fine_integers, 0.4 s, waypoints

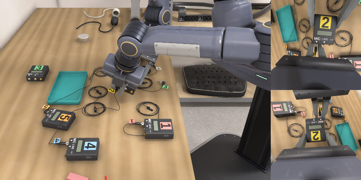R 481 -222 84, 65 17 -74, 58 -74 34, 64. L 555 -191 85, -1 -41 -91, -58 75 -33, 15. Camera 943 403 586, -50 -64 -58, -79 61 0
48072,-22227,8421,26300,10939,10846,6364,55532,-19108,8453,8959,-28067,5954,1501

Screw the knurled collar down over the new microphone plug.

48067,-22214,8455,26294,10941,10873,5364,55617,-18911,8986,9171,-27923,5203,1
